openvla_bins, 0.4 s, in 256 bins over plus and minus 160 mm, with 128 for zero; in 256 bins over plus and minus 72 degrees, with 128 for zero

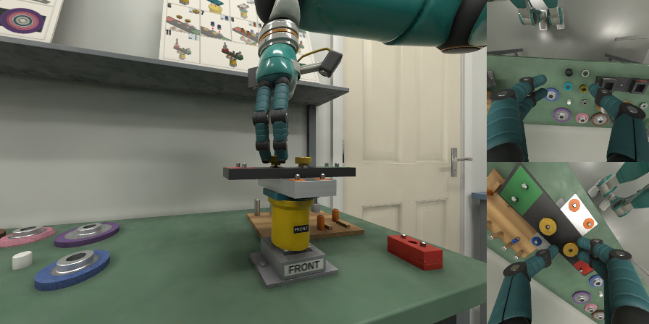R 51 -15 247, -1 100 1, -38 1 -92, 28, tips 0 -23 145, 12 22 146, -12 22 147. L -268 -74 55, 1 100 1, -96 1 -27, 64, tips 0 41 145, 12 -40 147, -12 -40 147. Base. Head -18 0. Camera 159, 0 -100 0

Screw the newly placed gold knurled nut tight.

126 128 128 128 44 127 56 128 128 128 128 128 128 128 128 128 128 128 128 128 128 128 129 128 128 128 128 128 128 128 128 128 128 128 128 128 128
